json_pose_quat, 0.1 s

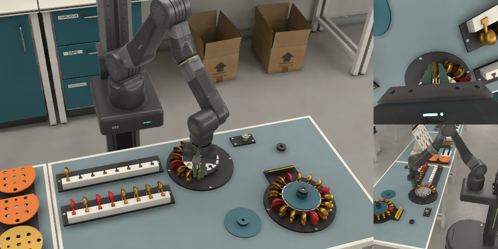R 555 154 48, 1 -1 -100, -37 -93 0, 14. Base. Camera 1700 -256 1313, -72 23 -65, 27 96 3
{"arm": {"position": [0.555, 0.154, 0.048], "rotation": [0.002, 0.983, -0.186, 0.003], "gripper": 0.014}, "base": [0.000, 0.000, 0.000]}

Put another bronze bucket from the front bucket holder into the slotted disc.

{"arm": {"position": [0.555, 0.154, 0.045], "rotation": [0.002, 0.983, -0.182, 0.003], "gripper": 0.000}}
